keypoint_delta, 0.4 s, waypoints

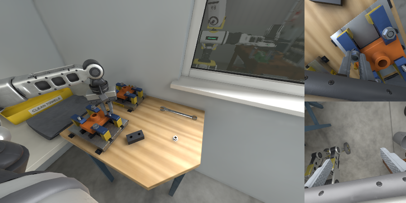R 477 250 -60, 0 100 0, 87 0 -50, 110. L -215 343 364, 0 100 0, -96 0 -30, 18. Base. Camera 456, 0 61 79, 100 0 0

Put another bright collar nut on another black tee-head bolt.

R499500500 L500500499519500524481500480
